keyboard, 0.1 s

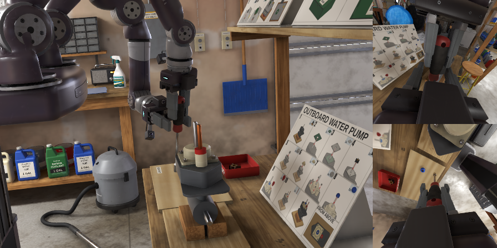R -40 243 1168, -11 98 16, -70 4 -71, 32. L -44 274 1174, 54 19 -82, -84 0 -54, 55. Base. Camera 533, -2 23 97, 100 7 0

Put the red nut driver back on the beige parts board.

R> x10
